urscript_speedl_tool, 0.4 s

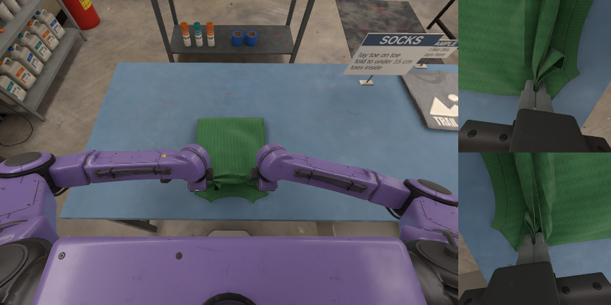R 109 654 221, -1 100 9, -2 -9 100, 4. L -93 657 221, 0 99 10, 2 10 -99, 5. Base. Head 0 63. Camera 1534, 0 89 45, 100 0 0

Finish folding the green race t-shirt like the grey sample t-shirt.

speedl(in_tool([0.000, -0.003, 0.011, 0.00, 0.00, 0.00]), a=5) # right
rq_move(255) # right
speedl(in_tool([0.000, 0.001, 0.012, 0.00, 0.00, 0.00]), a=5) # left
rq_move(255) # left
set_base([0.000, 0.000, 0.000])
set_head([0.00, 0.00])
